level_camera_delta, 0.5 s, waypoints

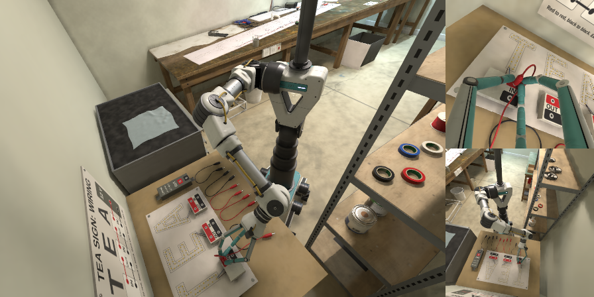R -80 785 220, -66 63 -40, -49 5 87, 13, tips 0 -18 199, 8 8 197, -6 8 197. Base. Camera 835, -8 72 69, 99 11 0

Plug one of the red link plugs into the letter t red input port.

R498487494533496445515t500497501i509502502m489503502 B500500500
